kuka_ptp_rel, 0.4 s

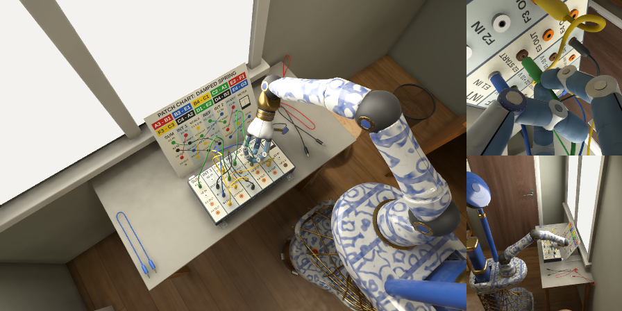R joints -9 51 2 77 39 79 -134, 502 247 95, -43 56 -70, -43 55 71, 12, tips 0 28 102, 6 2 142, -7 3 143. Torso joints 459. Base. Camera 263 509 995, 30 -22 -93, -58 -82 1

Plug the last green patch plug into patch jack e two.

PTP_REL {A1 0.10, A2 1.54, A3 0.27, A4 -0.09, A5 -0.02, A6 -1.23, A7 -0.77}
GRIP(23.1)
